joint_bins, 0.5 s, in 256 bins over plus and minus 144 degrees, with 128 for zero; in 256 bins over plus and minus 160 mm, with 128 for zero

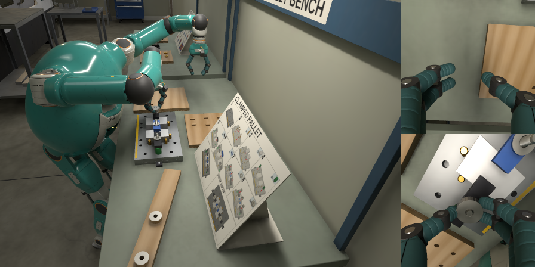R joints 118 27 -71 114 99 -90 -133, 305 72 93, -1 1 -100, -41 -91 0, 26, tips 0 -21 145, 12 22 146, -12 21 146. L joints 92 96 -48 114 -71 102 -109, 418 345 176, -1 0 -100, -90 -44 1, 36, tips 0 28 146, 12 -26 146, -12 -26 147. Torso joints 417. Base. Camera 769 -869 663, -21 80 -56, 96 28 3

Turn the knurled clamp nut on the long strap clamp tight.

130 129 126 128 129 130 171 22 128 128 128 128 127 127 128 127 128 128 128 128 128 128 128 128 74 128 128 128 128 128 128 128 128 128 127 128 128 128
